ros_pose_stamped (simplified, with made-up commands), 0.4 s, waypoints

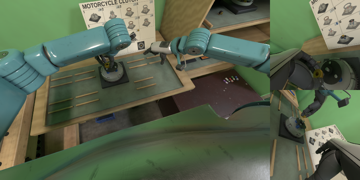R 470 -232 125, 32 0 -95, 67 70 23, 64, tips 15 -7 124, 15 100 125, 7 44 74. L 486 9 139, 0 1 -100, -72 -69 0, 22, tips 15 -29 124, 24 -65 126, 6 -66 125. Base. Camera 113 -19 530, 44 -14 -89, -29 -96 0
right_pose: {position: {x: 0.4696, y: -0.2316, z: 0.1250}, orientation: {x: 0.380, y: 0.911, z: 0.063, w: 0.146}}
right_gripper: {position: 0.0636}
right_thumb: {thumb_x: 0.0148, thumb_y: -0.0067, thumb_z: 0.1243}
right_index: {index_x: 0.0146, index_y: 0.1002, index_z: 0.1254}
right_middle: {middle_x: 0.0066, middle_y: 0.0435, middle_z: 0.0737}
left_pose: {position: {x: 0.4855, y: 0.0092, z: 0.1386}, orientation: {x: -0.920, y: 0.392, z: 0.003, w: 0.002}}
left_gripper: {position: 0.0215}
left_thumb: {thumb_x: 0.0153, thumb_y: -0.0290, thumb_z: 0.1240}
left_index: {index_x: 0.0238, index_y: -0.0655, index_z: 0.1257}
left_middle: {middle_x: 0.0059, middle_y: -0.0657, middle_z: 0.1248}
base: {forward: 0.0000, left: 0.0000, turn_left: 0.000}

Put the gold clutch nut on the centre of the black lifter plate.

right_pose: {position: {x: 0.4694, y: -0.2316, z: 0.1252}, orientation: {x: 0.380, y: 0.911, z: 0.064, w: 0.146}}
right_gripper: {position: 0.0638}
right_thumb: {thumb_x: 0.0148, thumb_y: -0.0066, thumb_z: 0.1243}
right_index: {index_x: 0.0146, index_y: 0.1003, index_z: 0.1257}
right_middle: {middle_x: 0.0067, middle_y: 0.0434, middle_z: 0.0729}
left_pose: {position: {x: 0.5080, y: -0.0035, z: 0.1335}, orientation: {x: -0.955, y: 0.297, z: -0.001, w: 0.001}}
left_gripper: {position: 0.0067}
left_thumb: {thumb_x: 0.0171, thumb_y: -0.0468, thumb_z: 0.1182}
left_index: {index_x: 0.0221, index_y: -0.0551, index_z: 0.1227}
left_middle: {middle_x: 0.0058, middle_y: -0.0583, middle_z: 0.1220}
base: {forward: 0.0000, left: 0.0002, turn_left: 0.000}
